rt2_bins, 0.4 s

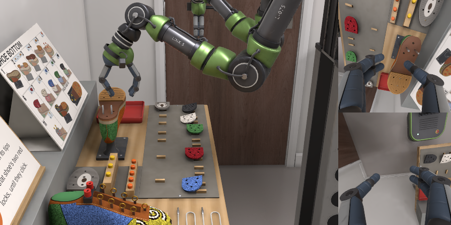R 303 -489 244, 0 0 -100, 3 100 0, 65, tips 0 -41 146, 12 40 146, -12 40 146. L 571 44 213, -1 -3 -100, 99 15 -1, 42, tips 0 29 145, 12 -31 147, -12 -30 147. Base. Camera 424 1307 710, 0 -91 -41, -100 0 -1

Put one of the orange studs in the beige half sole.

0 128 128 128 128 128 128 125 128 128 128 128 128 128 128 128 128 109 181 92 129 131 152 215 128 124 128 128 133 128 128 133 128 128 128 128
